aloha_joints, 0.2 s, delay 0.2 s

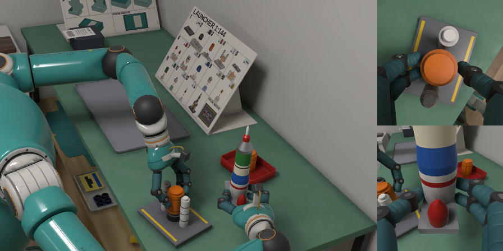R joints 36 75 12 87 141 -74 20, 527 -334 930, 29 93 -24, 96 -30 0, 36, tips 0 -28 145, 12 26 147, -12 25 146. L joints 125 19 -71 94 -101 77 -49, 417 -217 865, 18 -34 -92, -89 -46 0, 43, tips 0 30 146, 12 -31 146, -12 -30 147. Torso joints 330. Base. Camera -54 -1101 1742, 41 73 -55, 89 -45 6
[2.190, 0.332, -1.235, 1.647, -1.757, 1.346, -0.847, 0.34, 0.000, 0.030, 0.146, 0.012, -0.031, 0.146, -0.012, -0.030, 0.147, 0.626, 1.302, 0.218, 1.523, 2.465, -1.299, 0.344, 0.29, 0.000, -0.028, 0.145, 0.012, 0.026, 0.147, -0.012, 0.025, 0.146, 0.330, 0.000, 0.000, 0.000]

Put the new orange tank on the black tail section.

[2.194, 0.336, -1.230, 1.650, -1.752, 1.350, -0.846, 0.45, 0.000, 0.039, 0.146, 0.012, -0.038, 0.146, -0.012, -0.038, 0.147, 0.625, 1.303, 0.219, 1.524, 2.465, -1.298, 0.345, 0.17, 0.000, -0.015, 0.142, 0.012, 0.015, 0.144, -0.012, 0.015, 0.143, 0.330, 0.000, 0.000, 0.000]
